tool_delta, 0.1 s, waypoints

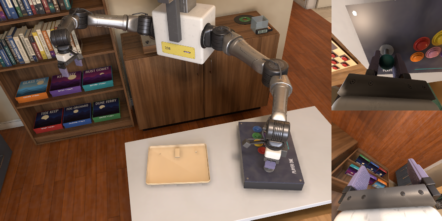R -546 771 1233, 1 100 -2, -43 -2 -90, 94. L 320 941 718, 0 100 0, 36 0 93, 33. Base. Camera 1860, -6 66 75, 100 10 0

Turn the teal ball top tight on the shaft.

R500500500 L500499499500500536490 B500500500
